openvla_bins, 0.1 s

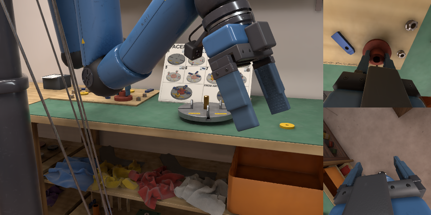R 142 6 409, 34 94 -7, -68 20 -70, 94. L -185 -72 1407, 1 97 26, 91 10 -40, 41. Base. Camera 337, -1 -97 -26

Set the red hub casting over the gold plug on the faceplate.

128 128 128 128 128 128 255 132 120 123 128 131 129 85 128 128 128
